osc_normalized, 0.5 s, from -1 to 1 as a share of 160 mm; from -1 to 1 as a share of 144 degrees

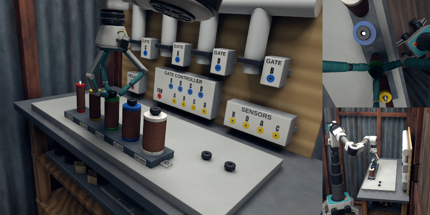R 389 -340 971, 1 0 -100, -28 96 0, 33, tips 0 -23 167, 20 12 167, -20 12 168. Base. Camera -221 -640 1196, 91 24 -32, 28 -96 7

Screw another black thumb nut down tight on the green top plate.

[-0.008, -0.002, 0.013, 0.001, 0.000, -0.036, 0.91, 0.000, 0.048, 0.000, -0.045, -0.026, 0.001, 0.046, -0.024, 0.001, 0.000, 0.000, 0.000]
